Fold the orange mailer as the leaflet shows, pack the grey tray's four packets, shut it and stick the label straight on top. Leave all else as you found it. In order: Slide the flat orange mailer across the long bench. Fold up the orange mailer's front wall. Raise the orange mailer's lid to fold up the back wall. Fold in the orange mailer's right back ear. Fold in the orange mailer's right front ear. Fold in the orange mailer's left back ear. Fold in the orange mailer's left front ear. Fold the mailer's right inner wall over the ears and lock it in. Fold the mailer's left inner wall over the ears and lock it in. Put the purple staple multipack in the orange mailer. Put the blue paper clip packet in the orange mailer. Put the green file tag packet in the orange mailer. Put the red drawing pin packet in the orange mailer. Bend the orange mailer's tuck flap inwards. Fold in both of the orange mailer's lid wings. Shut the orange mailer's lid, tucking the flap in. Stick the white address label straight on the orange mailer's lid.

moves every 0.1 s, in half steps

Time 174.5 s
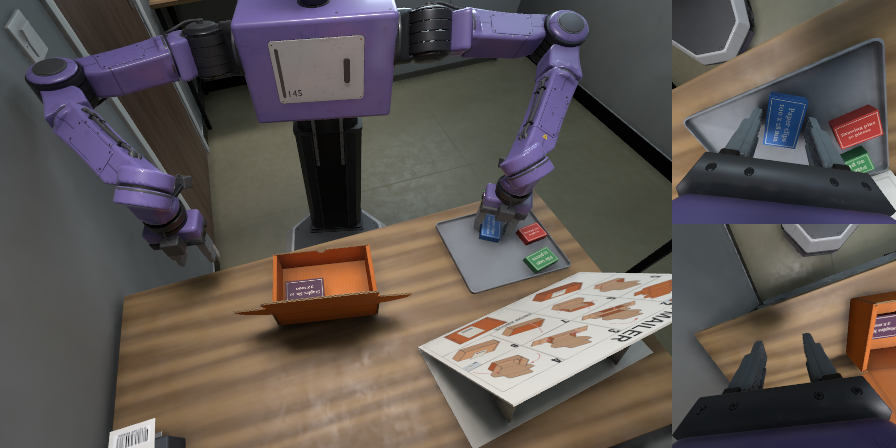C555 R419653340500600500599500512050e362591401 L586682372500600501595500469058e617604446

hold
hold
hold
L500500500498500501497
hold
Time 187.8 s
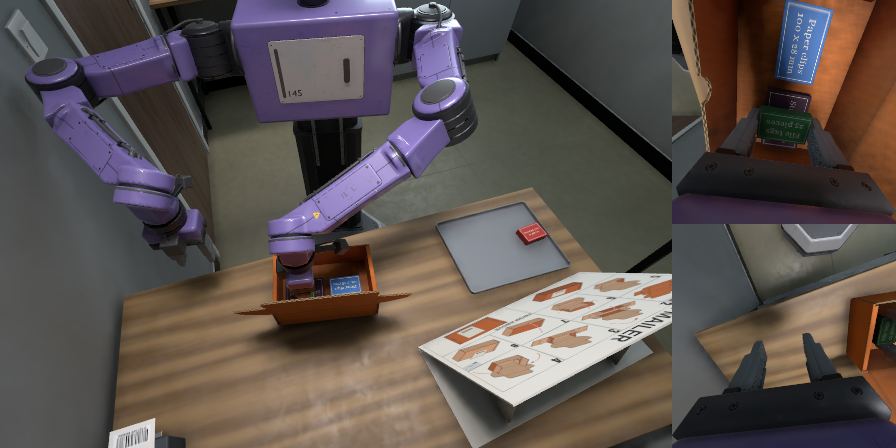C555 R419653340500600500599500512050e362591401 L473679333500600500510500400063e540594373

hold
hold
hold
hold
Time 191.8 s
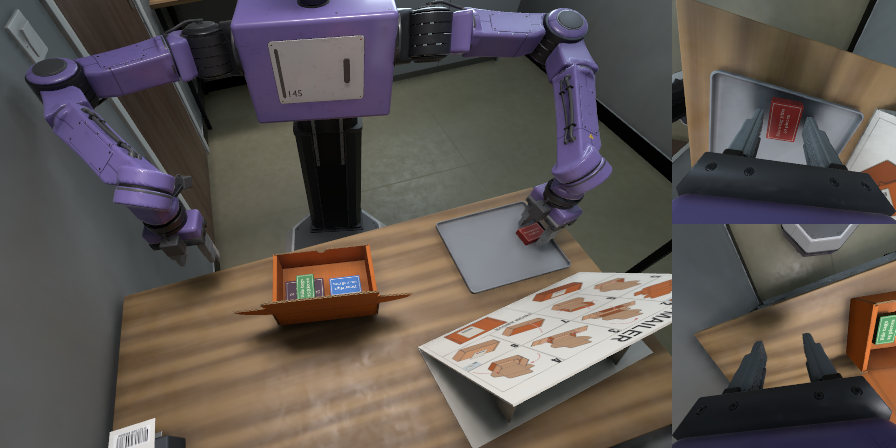C555 R419653340500600500599500512050e362591401 L609680367500600500535500406053e617603448

L498520501
L500510500
hold
hold
hold
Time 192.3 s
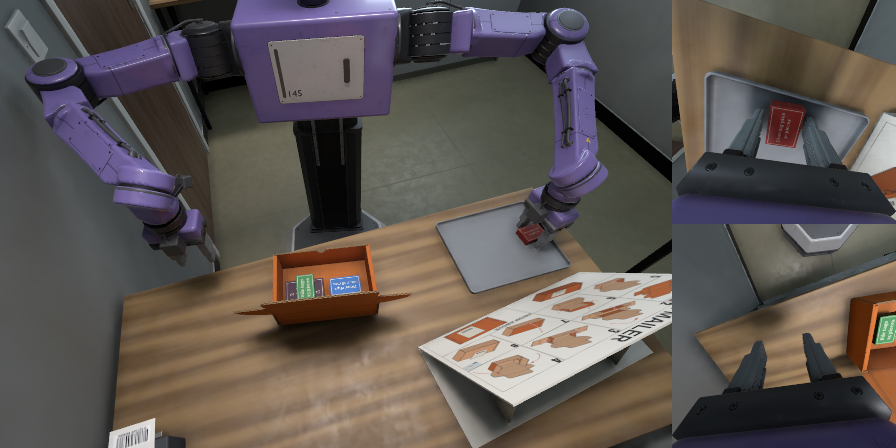C555 R419653340500600500599500512050e362591401 L609683367500600500535500406053e617603447

hold
hold
L500498500500500500497
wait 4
L500500500500500500497
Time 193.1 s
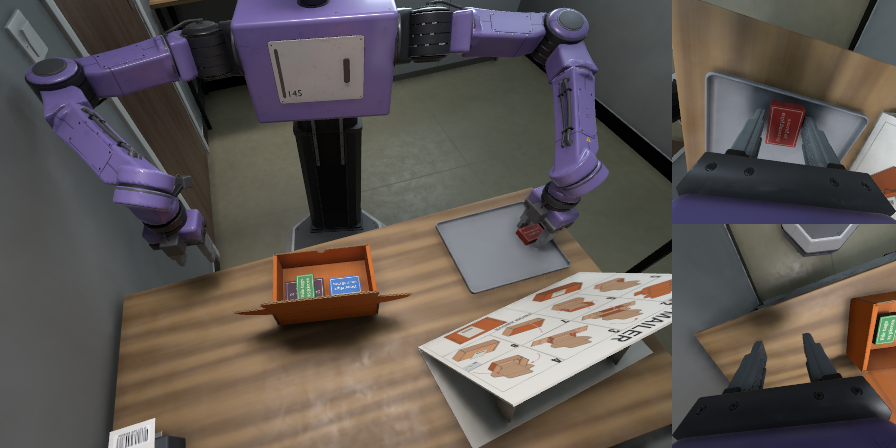C555 R419653340500600500599500512050e362591401 L609682367500600500535500406050e617603447

hold
L500500500500500500497
hold
L500500500500500500497
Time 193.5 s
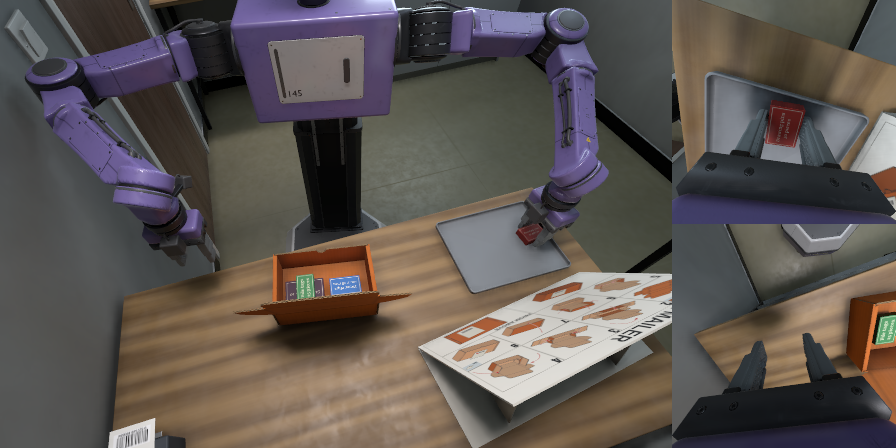C555 R419653340500600500599500512050e362591401 L609682367500600500535500406044e617603447

hold
L500500500500500500497
hold
L498500501500500500497
hold
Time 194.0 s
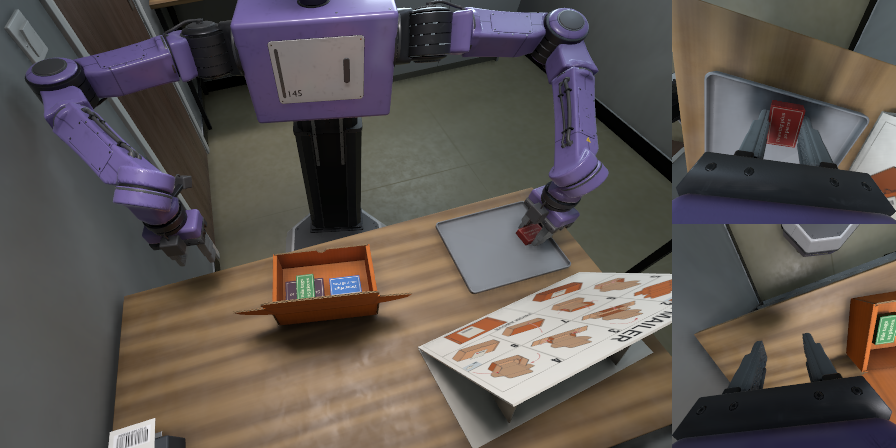C555 R419653340500600500599500512050e362591401 L609682367500600500535500406039e617603447

hold
L500500500
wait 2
L500478500
L500452500
L496410498
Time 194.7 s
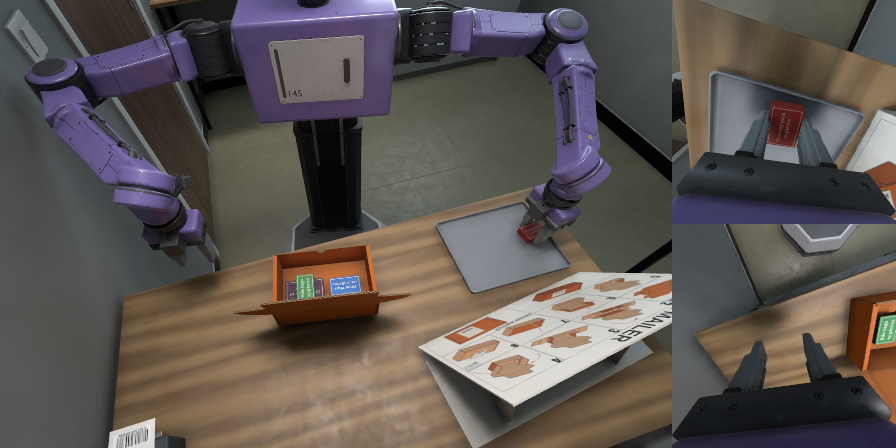C555 R419653340500600500599500512050e362591401 L609679367500600500535500406039e617604448

L489384496
L456384485502504499500
L420406473502508499500
L386444460502510499500
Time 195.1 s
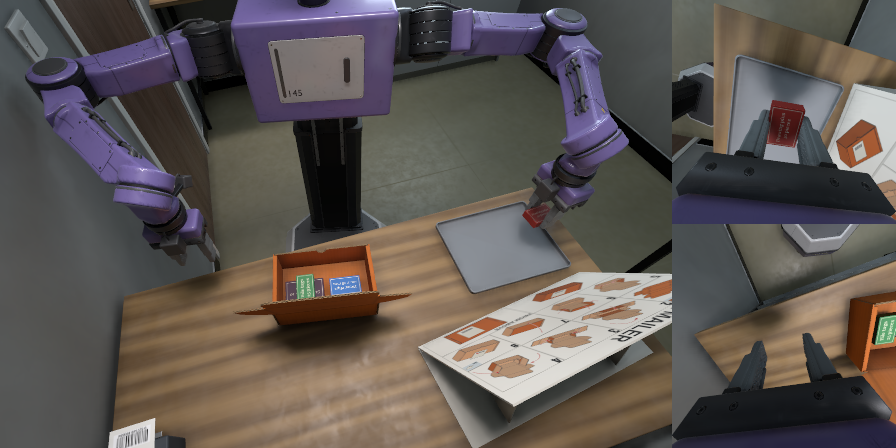C555 R419653340500600500599500512050e362591401 L603660365500600500533500406039e618602447

L370472452500510500500
L361492449501510502500
L360498450501512502500e475440388
L360500450501512502500
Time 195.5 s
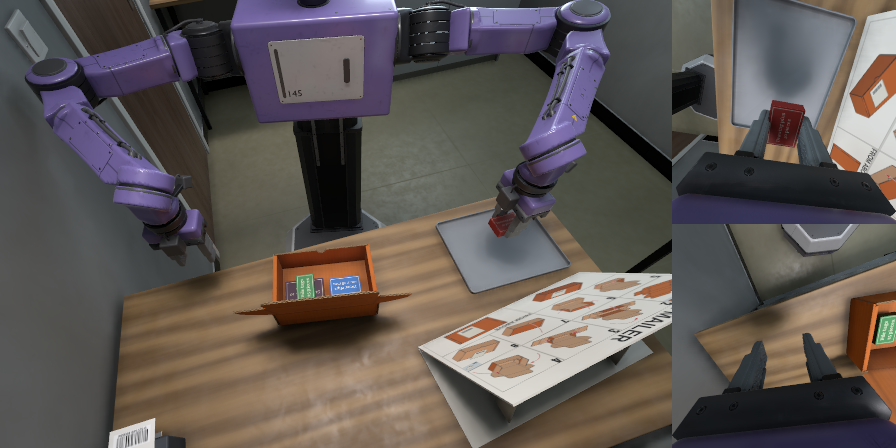C555 R419653340500600500599500512050e362591401 L579656355501600501527500404039e616591430

L357500450498510501500
L359498448498510501500
L357498450498510501500
L357498453500510503500e419470393
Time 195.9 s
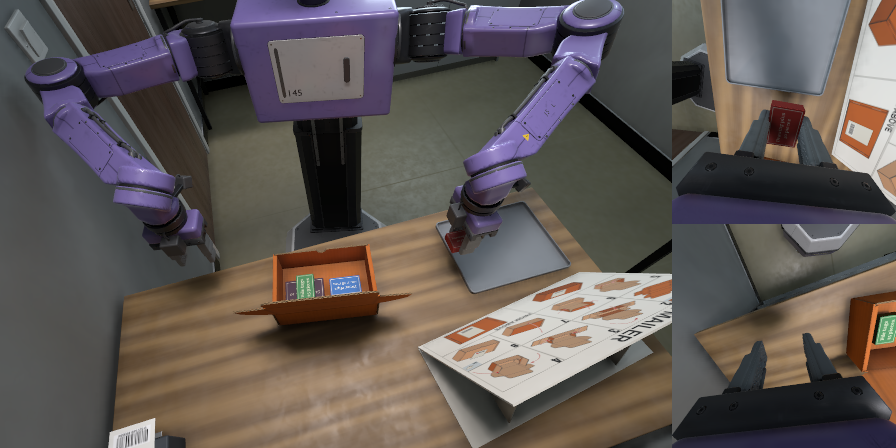C555 R419653340500600500599500512050e362591401 L554656346501600501520500402039e605582408

L356500455500510503500e413480401
L354500462498510501500e406488409
L354502468498510501500e400490417
L350504476498510501500e395494426
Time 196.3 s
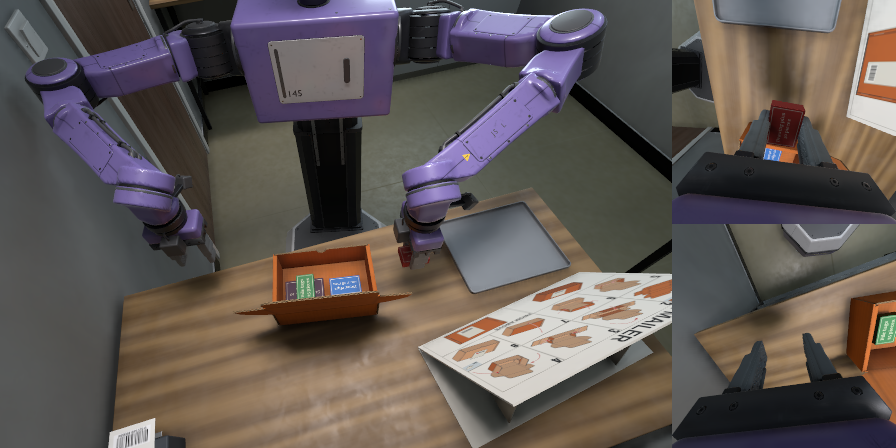C555 R419653340500600500599500512050e362591401 L528656339501600501514501401039e588578391

L351508480498510501500e391500434
L355522485e387510443
L368544488e391524450
L406582493e417544462
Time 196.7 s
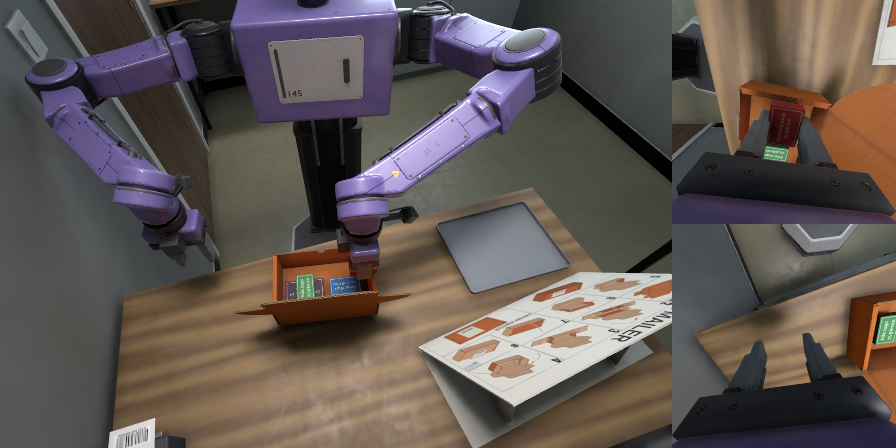C555 R419653340500600500599500512050e362591401 L502659335501600501510501401039e568580379

L446610495e447560474
L482602497
L497570497498500504500
L502536499
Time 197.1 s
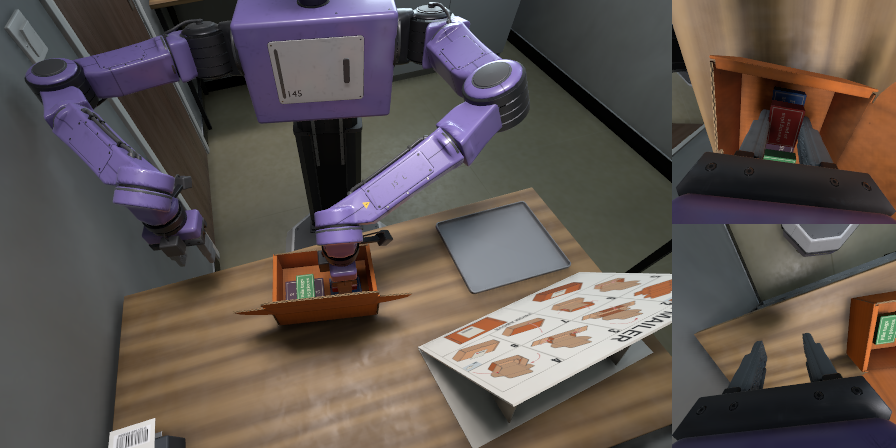C555 R419653340500600500599500512050e362591401 L495676335501600501510501400039e560589375

L502516499
L500506500
hold
hold
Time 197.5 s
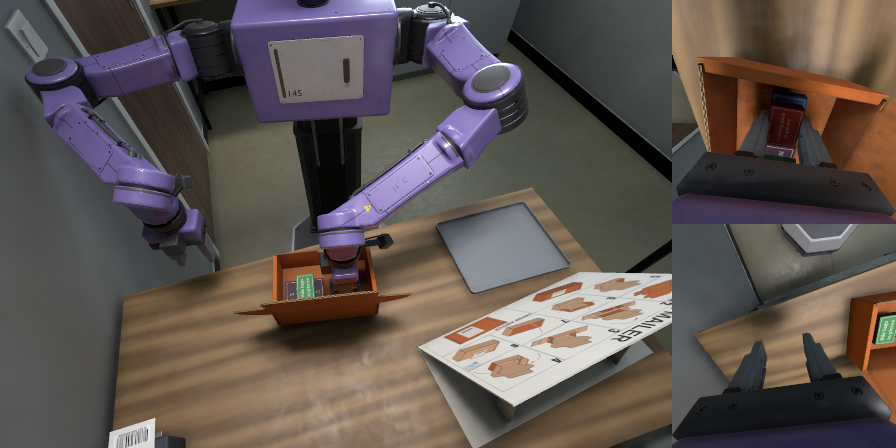C555 R419653340500600500599500512050e362591401 L495678335500600500510500400039e560590375

L500502500500500500513
hold
hold
hold
L500496500
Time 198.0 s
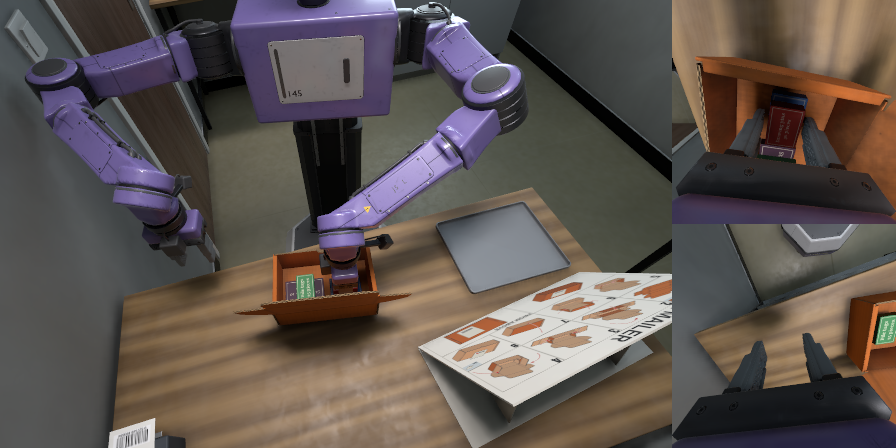C555 R419653340500600500599500512050e362591401 L495679335500600500510500400052e560590375

L500488500
L500472500
L500442500
L500414500e513458510
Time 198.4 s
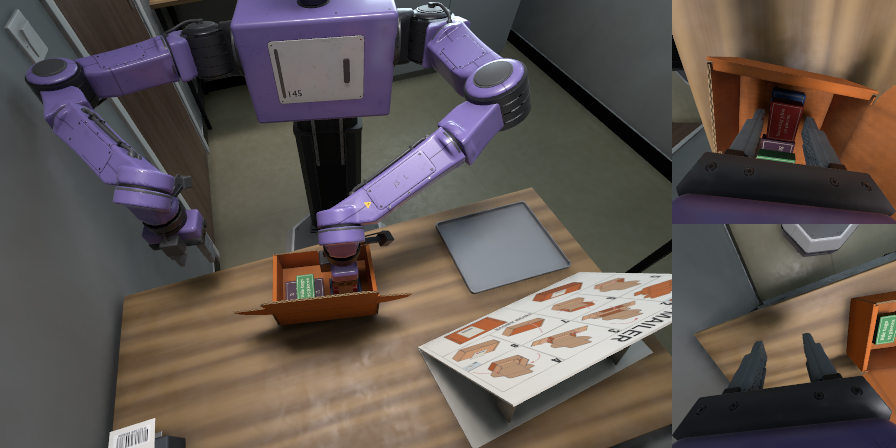C555 R419653340500600500599500512050e362591401 L495674335500600500510500401052e561587376

L501396504e516450513
L502394512e516448516
L504396523e517442520
L506406532e519444523
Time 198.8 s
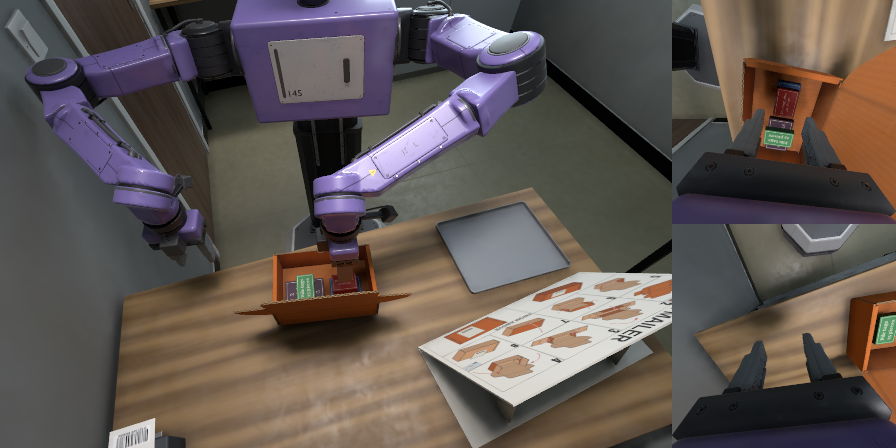C555 R419653340500600500599500512050e362591401 L495655336500600500510500401052e564577379

L503436526e514462517
L501470514e506484508
L501494504
hold
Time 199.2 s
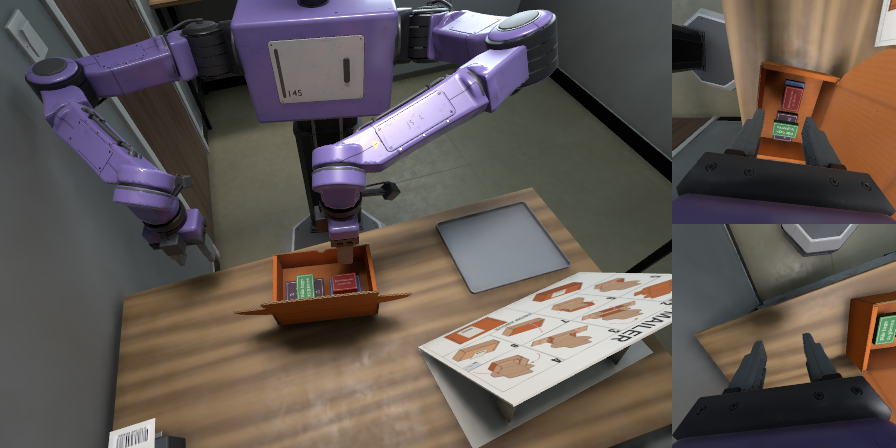C555 R419653340500600500599500512050e362591401 L495647340500600500510500400052e566573381

hold
hold
Le508524494
Le517550489
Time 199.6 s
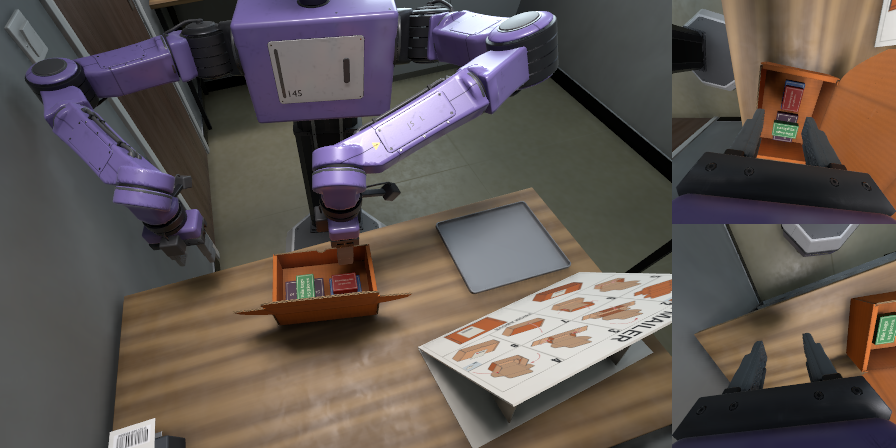C555 R419653340500600500599500512050e362591401 L495647340500600500510500400052e567573380

Le520570486
Le515572487
Le512572490
Le506562492
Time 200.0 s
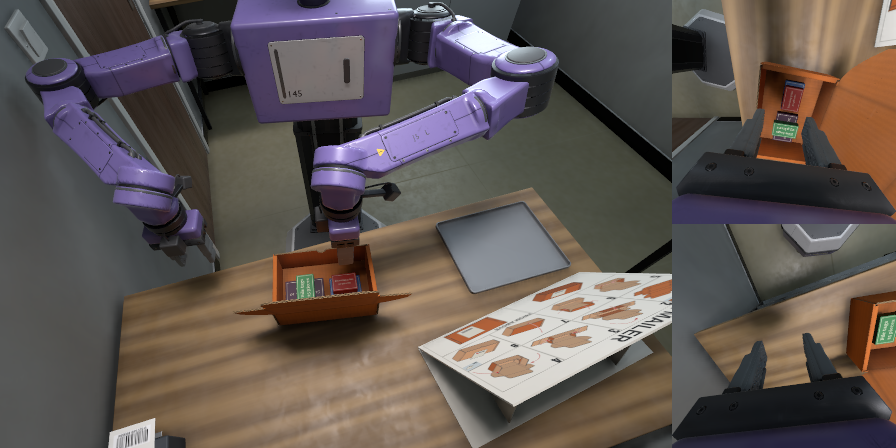C555 R419653340500600500599500512050e362591401 L495647340500600500510500400052e570586378

hold
hold
hold
R503500500500496500485 L500500500500500500493
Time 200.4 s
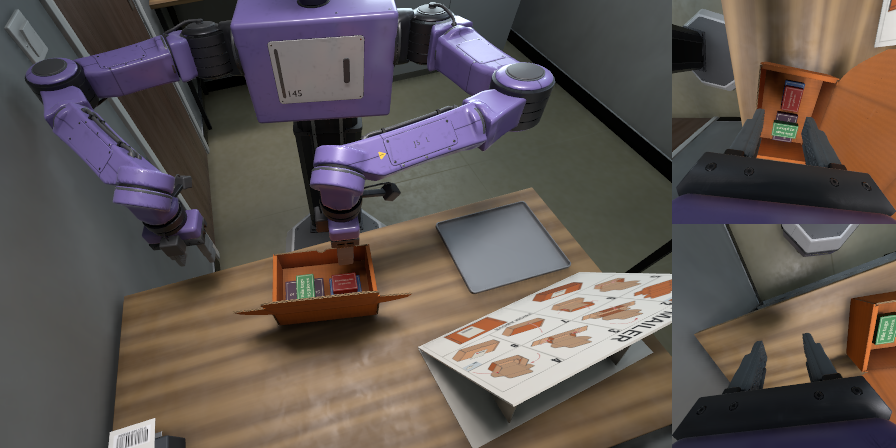C555 R419653340500600500599500512050e362591401 L495647340500600500510500401052e570591378

R516504500496478495500
R531508500492458491500 L500490500
R541512500489446486500 L494446499e493474501
R544514500487442485500 L489394496e484446503
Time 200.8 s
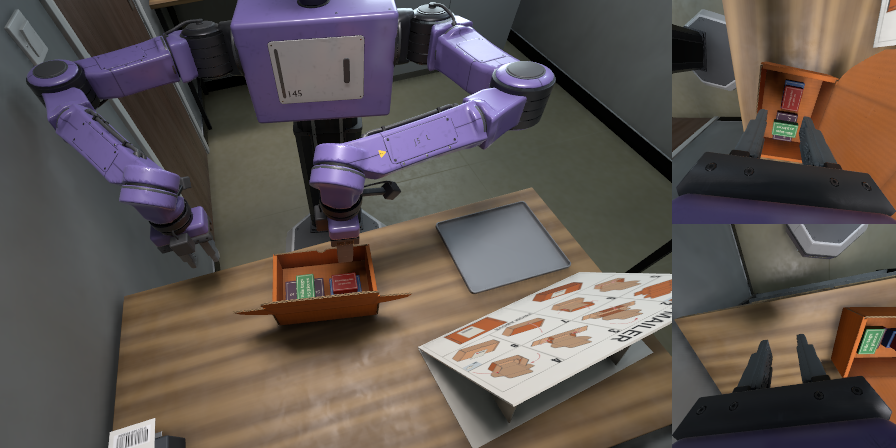C555 R423654340505600497594496533035e362592401 L495644339500600500510500401045e570589378

R544514500487440485500 L485360479e468428503
R544512500487440485500 L486360457e452428501
R544512500489440486500 L488384419e432448496
R544512497489442486500 L493416389e411472490
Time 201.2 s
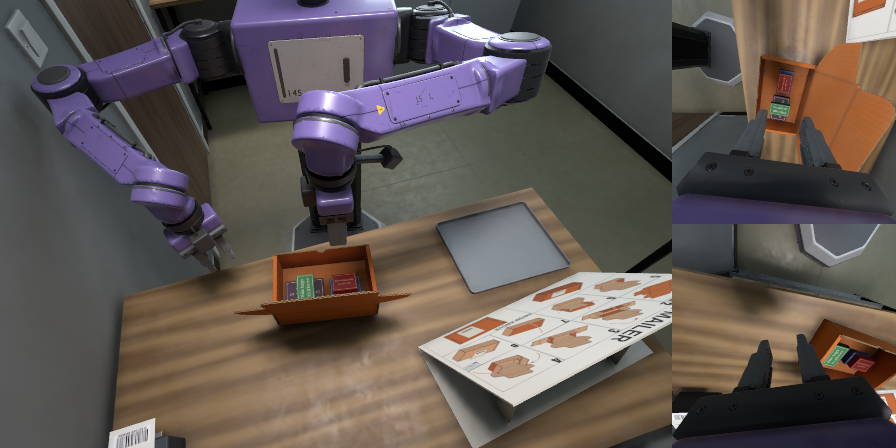C555 R431657340517598493575492566035e362595401 L493620332500600500510500401045e562577378

R541512497489446486500 L499454373e398496486
R537512498491450486500 L504486377e392512488
R536510499491452486500 L505504400e396520493
R540510501490448488500 L506508441
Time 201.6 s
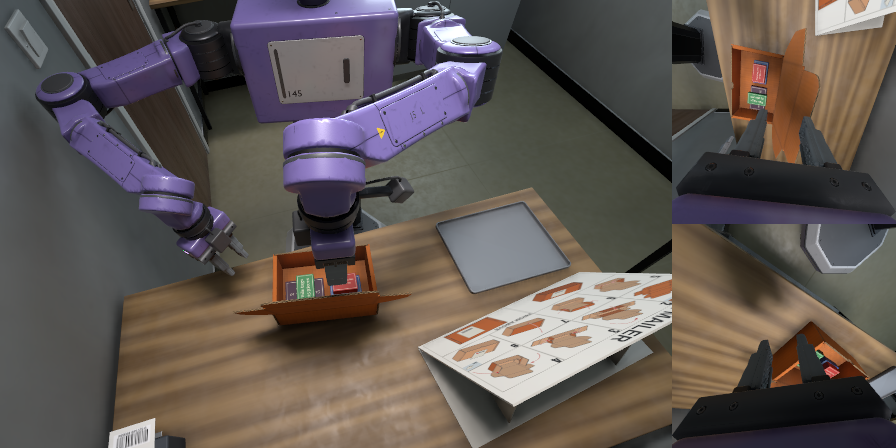C555 R438659339527596495549491587035e363598399 L493614311500600501510501401045e543578376

R543512501489444486500
R545512501487442485500 L503502495
R547512500487440485500e514526483
R546512499487440485500
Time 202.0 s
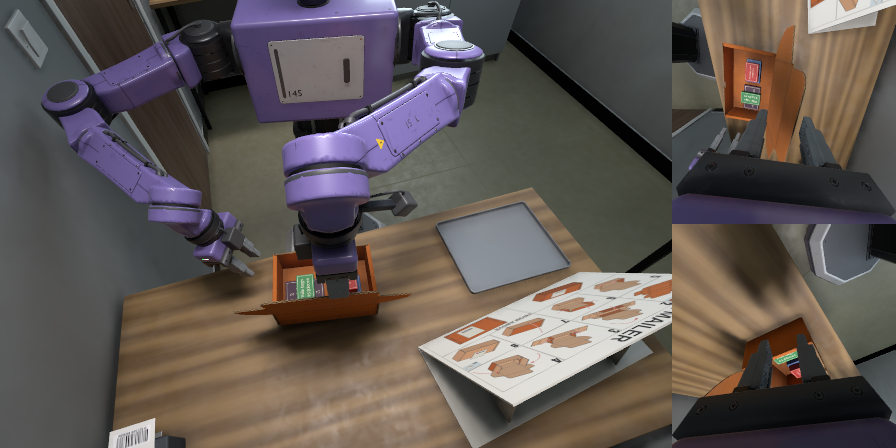C555 R446661339537593499514495599035e365601397 L494614308500600500510500400045e539579376

R538510499489448486500
R523506499492468491500
hold
hold
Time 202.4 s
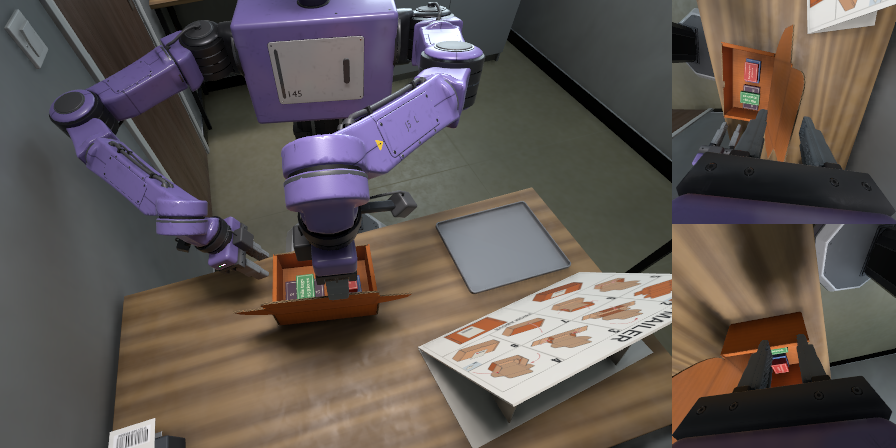C555 R451663339542591504490500600035e367604394 L493615308500600500510500401045e539579376

hold
hold
hold
hold
R501498502
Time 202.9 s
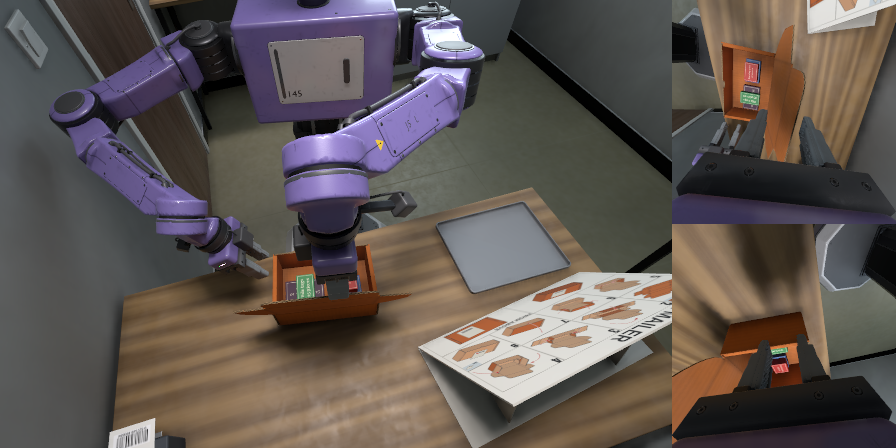C555 R451663339542591504490500600035e367604394 L493615308500600500510500401045e539579376

R503496503 L500500500
hold
hold
hold
R504510502 L502510496
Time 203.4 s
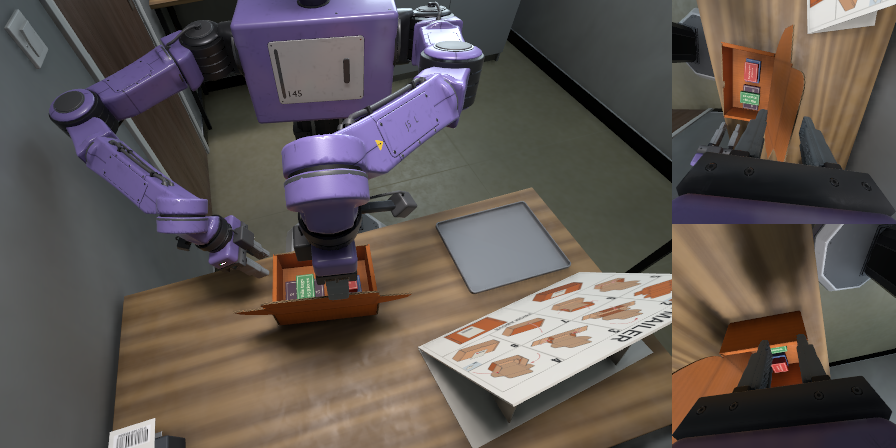C555 R452662340542591504490500600035e367604394 L493615308500600500510500401045e539579376

R509520505 L504522492500502500500
R512526505501500502500 L504546492
R513522503 L501564494
R510518500 L500574497
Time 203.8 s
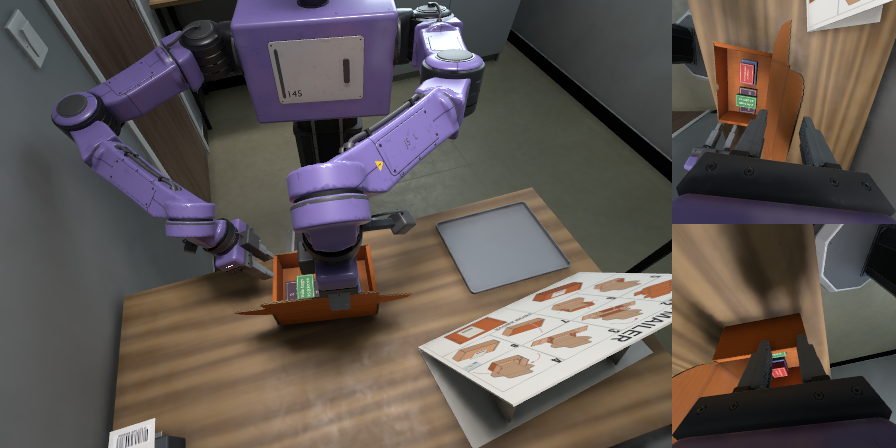C555 R453666340542591504490500600035e368605393 L494622306500600500509500400045e540582375

R508514501 L500568500
L501544502
hold
L500504500
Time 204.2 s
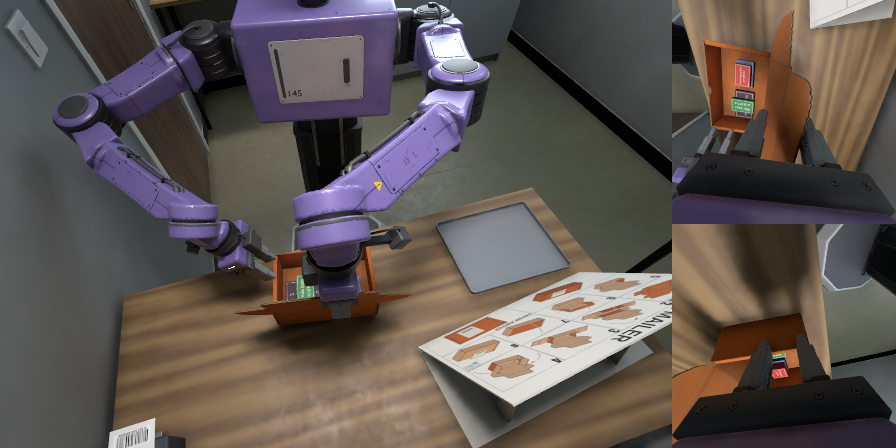C555 R454667340542591504490500600035e369605393 L494631307500600500509500400045e543585374

hold
hold
L500500500500500500460
L500500500500500500460
L502500499500500500473
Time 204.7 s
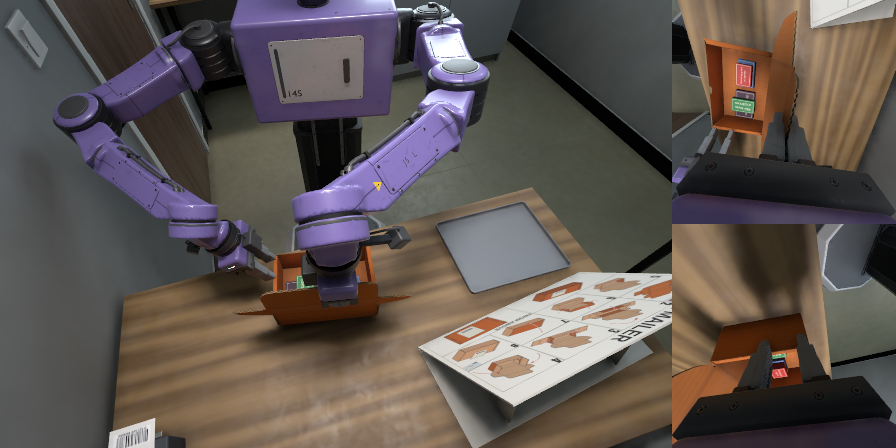C555 R454667340542591504490500600035e369605393 L494631307500600500509500400007e543586374

hold
L501498507492500499500
L499494527480498498500e571492504
L497492547468498496500e594488507
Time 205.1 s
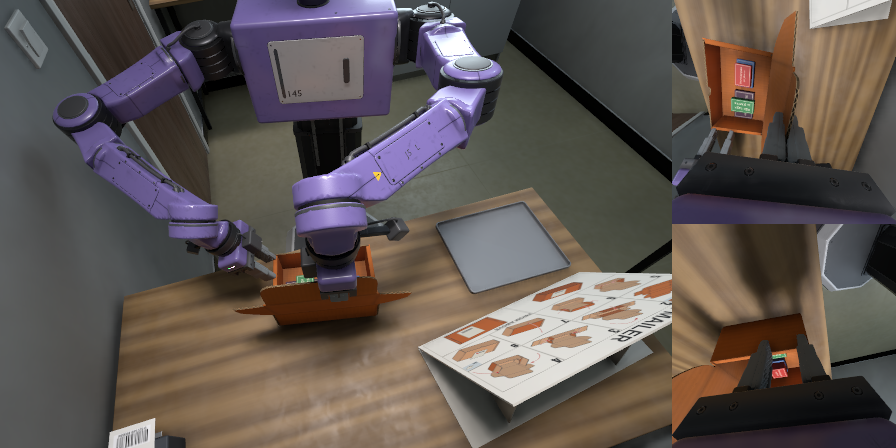C555 R454667340542591504490500600035e369605393 L493630310501600493509493401006e548585374

L498494557461500496500
L497498559458500496500
L496504558458500496500
L495506556459500495500
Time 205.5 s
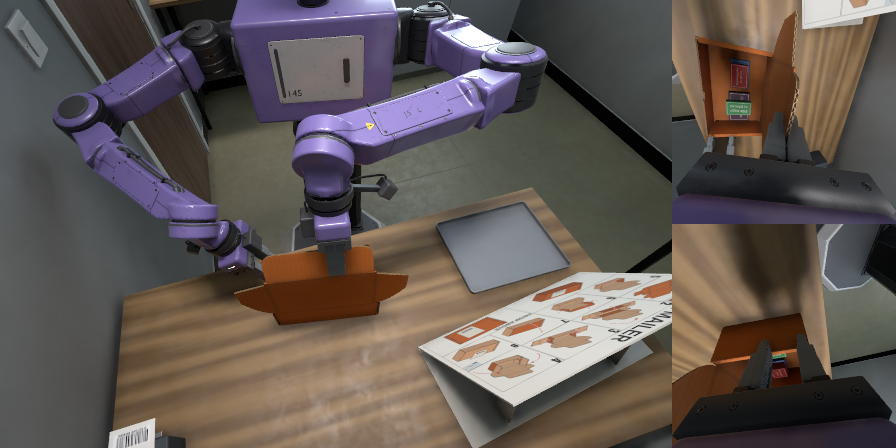C555 R454667340542591504490500600035e369605393 L493630319503596471509471405006e564582377

L495510551459500495500e537490513
L498512541459500495500
L497510528458500496500
L497508515458500496500
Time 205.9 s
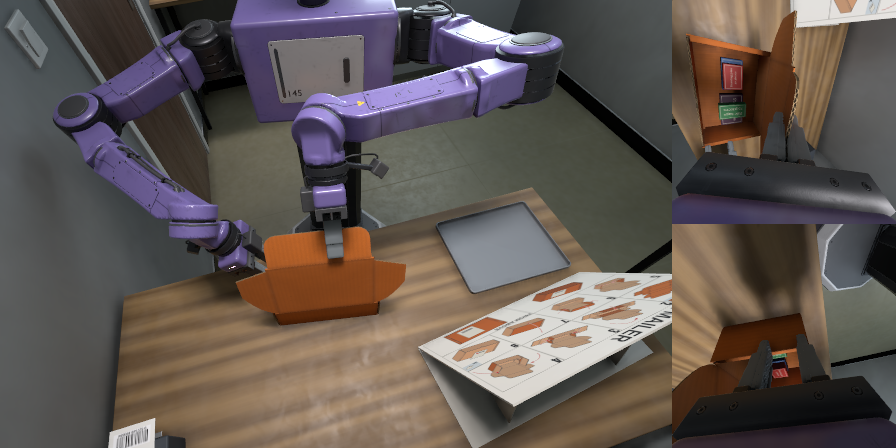C555 R454667340542591504490500600035e369605393 L492631328505583444508444417006e570580380

L498506501458500496500
L500504490456500495500e495506497
L501502479456500495500
L503502472456498495500
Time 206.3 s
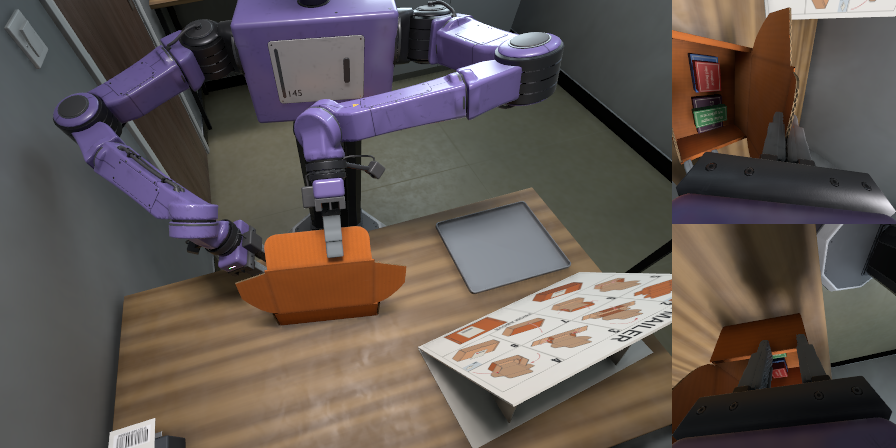C555 R454667340542591504490500600035e369605393 L492631326506565424506424435006e570580380

L502502467458498496500
L503504466458498496500
L503506466458498496500e481518490
L503506466458498496500e480526488
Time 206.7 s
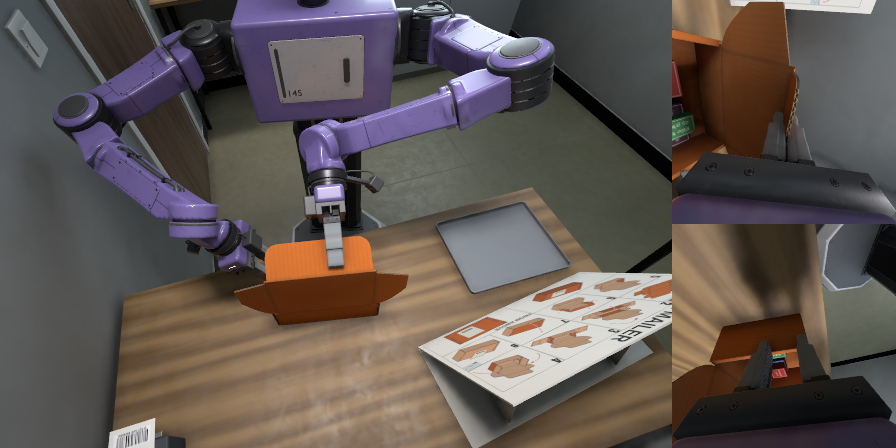C555 R454667340542591504490500600035e369605393 L492631321507542410504409458006e568581379

L503508466458498496500
L503508469463498497500
L502506477476498496500
hold
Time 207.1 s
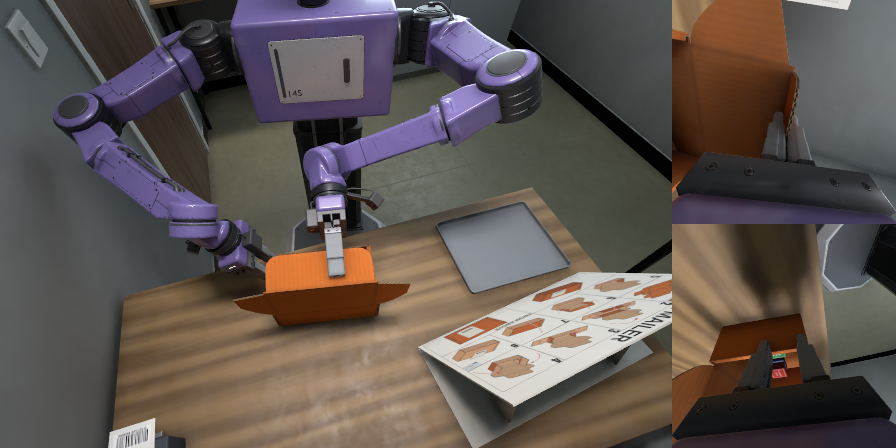C555 R454667340542591504490500600035e369605393 L493632317508523403502403477006e565585377

hold
hold
L501502504508496501530
L500498513517496502500
L500494516528498503500
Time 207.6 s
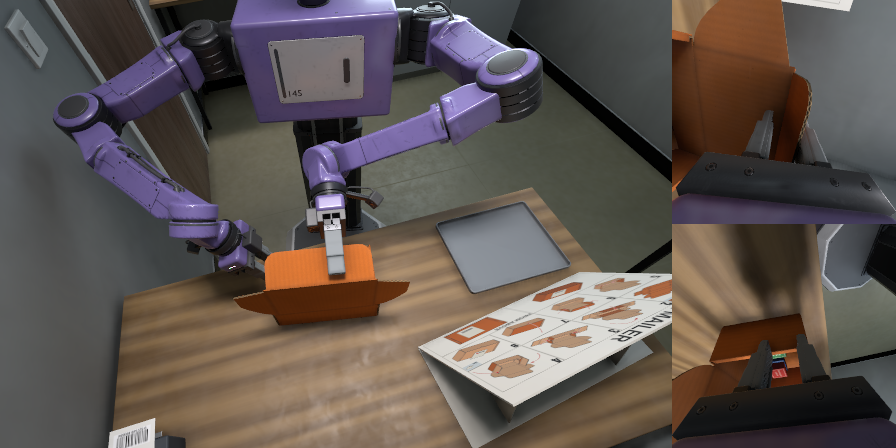C555 R454667340542591504490500600035e369605393 L493632318509527404502404473036e565585377

L500490516535498502500e518480509
L498486517541500502500
R498504501 L498478520544500503500
R493494501 L496468527545500504500
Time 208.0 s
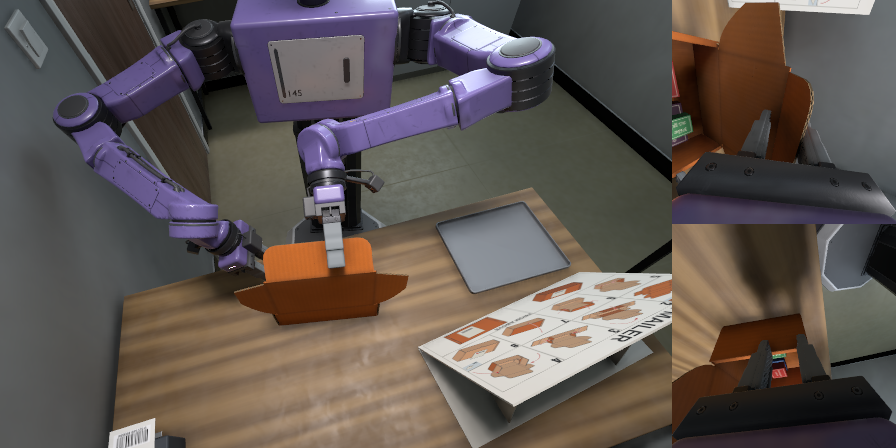C555 R454667340542591504490500600035e369605393 L493630321508549413504413451036e568580379

R482476500 L497456534545500504500
R454442494e476484525 L498446535545500504500e510466515
R424414490502500499500 L504440533544500505500e516472516
R409394482504500499500 L540450529544504513500e557492528
